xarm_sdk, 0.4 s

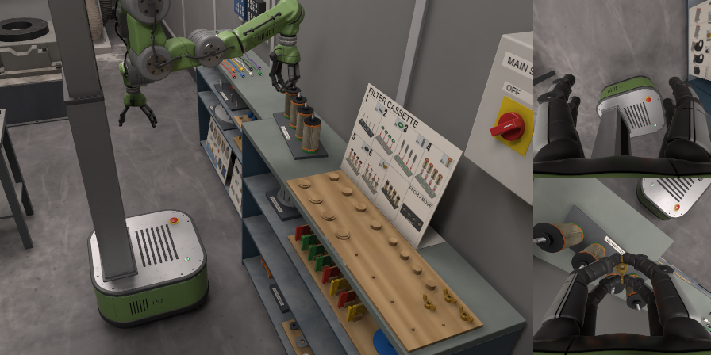R 531 -127 956, -5 -4 -100, -57 82 0, 0, tips 18 -7 147, 18 7 147, -18 7 146, -18 -8 146. L 73 433 606, 0 0 -100, 93 -36 0, 126, tips 18 74 147, 18 -74 147, -18 -74 147, -18 74 147. Base. Camera -89 -1524 1622, 31 76 -57, 93 -36 3
right.set_servo_cartesian([531.0, -126.8, 956.0, 179.9, -3.8, -145.2])
right.set_gripper_position(0)
right.move_thumb(18.4, -7.4, 146.6)
right.move_index(18.4, 7.2, 146.9)
right.move_middle(-18.4, 6.7, 146.3)
right.move_ring(-18.4, -8.0, 146.0)
left.set_servo_cartesian([73.3, 432.8, 606.5, 179.8, 0.1, 68.7])
left.set_gripper_position(850)
left.move_thumb(18.4, 74.0, 146.6)
left.move_index(18.4, -74.1, 146.5)
left.move_middle(-18.4, -74.1, 146.5)
left.move_ring(-18.4, 74.0, 146.6)
base.move(0.0, 0.0, 0.0)

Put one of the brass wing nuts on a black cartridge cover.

right.set_servo_cartesian([610.7, -72.7, 954.1, 180.0, -3.3, -145.3])
right.move_thumb(18.4, 3.9, 141.5)
right.move_index(18.4, -10.5, 138.1)
right.move_middle(-18.4, -8.7, 138.9)
right.move_ring(-18.4, 8.1, 138.5)
left.set_servo_cartesian([73.9, 432.6, 606.5, 179.8, 0.1, 68.7])
